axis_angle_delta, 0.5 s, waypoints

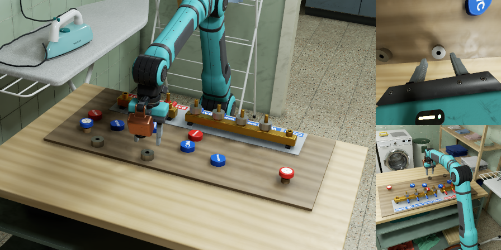R 839 150 79, 0 0 -100, -31 95 0, 56. Base. Camera 2171 1005 1004, -77 -42 -48, -50 86 6

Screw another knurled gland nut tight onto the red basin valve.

position: 0.0 0.0 -5.0; rotation: -0.04 0.04 -1.00 0.6
base: 0.0 0.0 0.0
